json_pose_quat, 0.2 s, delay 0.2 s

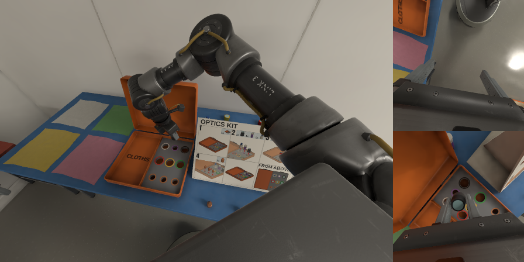R 560 -128 157, 8 -26 -96, -96 -29 0, 32. L 361 340 345, 0 -1 -100, -87 50 0, 110. Base. Head -26 49. Camera 121 -33 681, 59 -29 -75, -43 -90 0
{"right": {"position": [0.560, -0.128, 0.157], "rotation": [0.079, 0.797, -0.589, 0.111], "gripper": 0.032}, "left": {"position": [0.361, 0.340, 0.345], "rotation": [0.001, 0.500, -0.866, 0.002], "gripper": 0.110}, "base": [0.000, 0.000, 0.000], "head": [-0.450, 0.851]}

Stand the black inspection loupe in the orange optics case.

{"right": {"position": [0.557, -0.149, 0.082], "rotation": [0.056, 0.763, -0.640, 0.074], "gripper": 0.027}}
